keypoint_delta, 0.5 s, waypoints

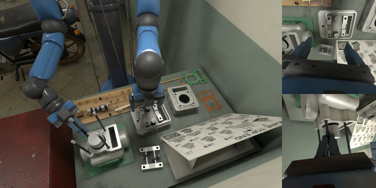R -218 541 179, 65 58 -49, 60 0 80, 10. L 23 500 269, 0 100 0, 99 0 15, 94. Base. Camera 714, 0 84 54, 100 -1 0

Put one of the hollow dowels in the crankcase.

R500529496509502513497502499 L500500500 B500500500
